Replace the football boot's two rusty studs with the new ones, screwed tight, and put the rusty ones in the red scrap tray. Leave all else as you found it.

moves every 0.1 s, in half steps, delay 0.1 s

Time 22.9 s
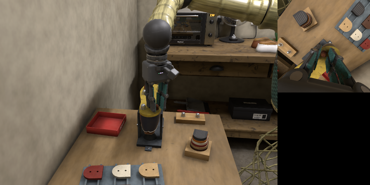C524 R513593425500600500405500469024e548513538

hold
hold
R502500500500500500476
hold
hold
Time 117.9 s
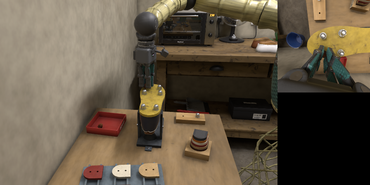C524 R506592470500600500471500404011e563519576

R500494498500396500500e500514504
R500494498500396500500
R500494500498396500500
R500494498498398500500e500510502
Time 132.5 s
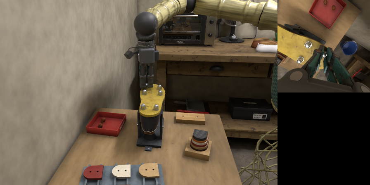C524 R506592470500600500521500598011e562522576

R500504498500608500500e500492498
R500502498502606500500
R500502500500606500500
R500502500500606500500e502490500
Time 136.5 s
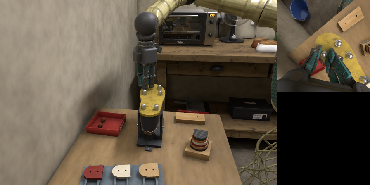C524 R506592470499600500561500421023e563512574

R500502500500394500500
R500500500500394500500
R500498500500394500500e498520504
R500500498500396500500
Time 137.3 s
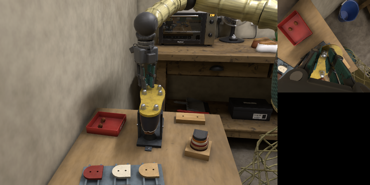C524 R506592470500600500573500569023e563520576

R500500500500396500500
R498498500500394500500
R500500500500394500500e498518502
R500500498500394500500
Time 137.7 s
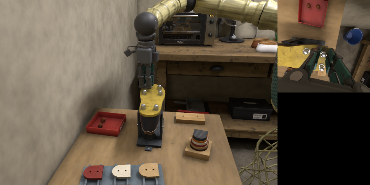C524 R506592470500600500512500599023e562522576

R500502500500396500500
R500500500500408500500
R500498498500426500500
R500498498500456500500
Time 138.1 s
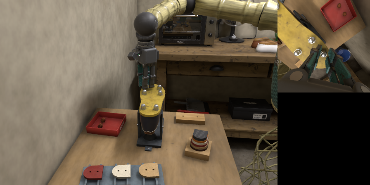C524 R506592470500600500447500585023e562524576

R500500500500482500500
hold
hold
R500500498500502500477
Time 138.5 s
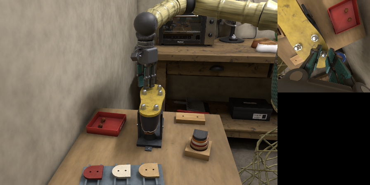C524 R506592470500600500441500581022e562524576

hold
hold
hold
R500498500500502500500
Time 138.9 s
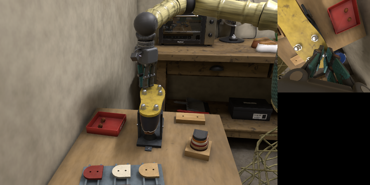C524 R506592470500600500441500581011e562524576

R500498500500522500500e500502500
R500498500500548500500
R500498500500574500500
R500498500502594500500e498492496
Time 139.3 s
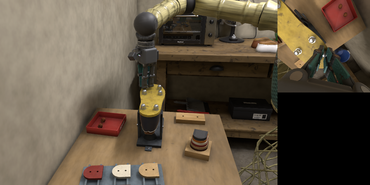C524 R506592470500600500479500598011e562523576

R500498498502602500500
R500498500500604500500
R500498500500606500500e502490500
R500498500500606500500
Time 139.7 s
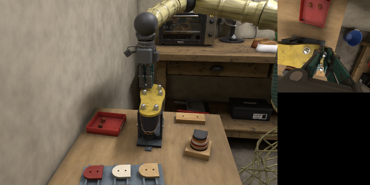C524 R506592470500600500545500589011e562521576

R500498498500606500500
R500498498502604500500e499486494
R500498498500606500500
R500498500500606500500
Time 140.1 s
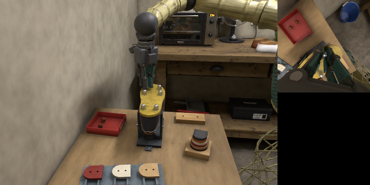C524 R506592470500600500598500521011e563519576

R500498500500606500500
R500498500500604500500e500488496
R500498498500606500500
R500498498500606500500
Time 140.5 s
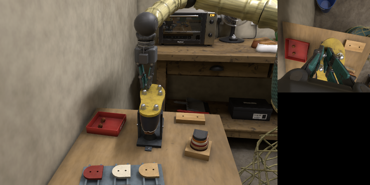C524 R506592470500600499589500455011e563515575

R500498498500606500500e502484498
R500498498500606500500
R500498500500606500500
R500498500502606500500e501482494
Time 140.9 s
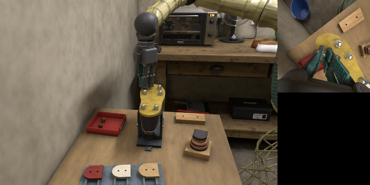C524 R506592470500600500530500405011e563511574

R500498498502604500500
R500498498500606500500
R500498498500606500500
R500498498500606500500e503478492
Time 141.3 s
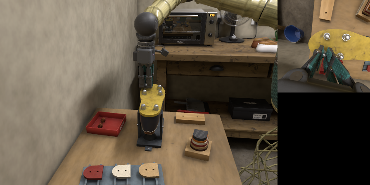C524 R506592470500600500445500417011e564506572

R500498500500604500500
R500498500500604500500
R500498500502594500500e501480490
R500498498502578500500
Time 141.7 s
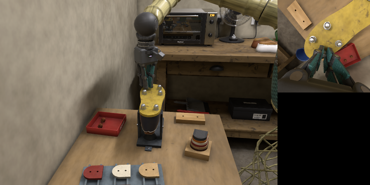C524 R506592470500600500404500473011e564502571

R500498500500552500500
R500498500500522500500
hold
R500498500500500500500
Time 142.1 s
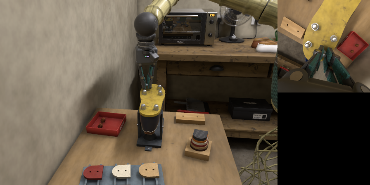C524 R506592470500600500401500489011e564500570

R500498500500500500513
R500498498500496500500
R500498498500488500500
R502500500500474500500
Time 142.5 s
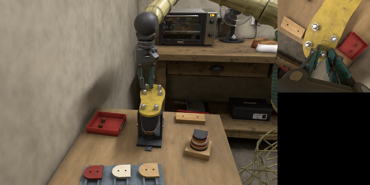C524 R506592470500600500401500486024e564500570

R502502500500462500500
R500502500500442500500
R500500500500416500500
R500500500500400500500e497528512
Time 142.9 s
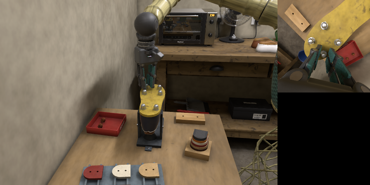C524 R506592470500600500416500445024e564503571

R500500500500394500500
R500502500500394500500
R500500498500394500500
R500498498500394500500e497524506
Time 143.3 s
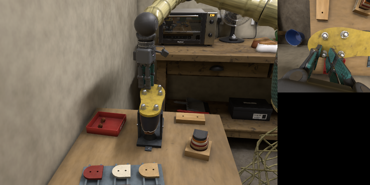C524 R506592470500600500480500402024e564508573

R500500498500394500500
R500500500500394500500
R500498500500394500500
R500500498500396500500e497524506
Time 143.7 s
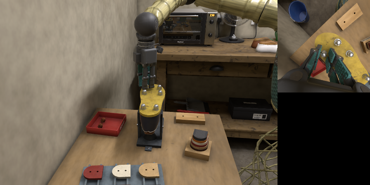C524 R506592470499600500563500422024e563512574

R500502500500396500500
R500502502500394498500
R500498500500394498500
R502500498500394500500e499520506
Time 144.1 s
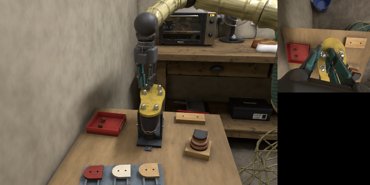C524 R506592470500600500598500480024e563516575

R500500498498394500500
R500500500498396500500
R500500500500394500500
R502500498500394500500e498516502
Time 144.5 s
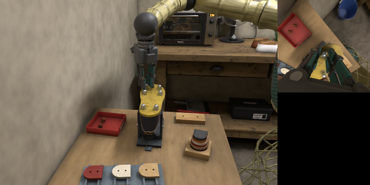C524 R506592470500600500583500556024e563519576

R500498498500394500500
R500500500500394500500
R500500500500396500500e498514500
R500500498500394500500
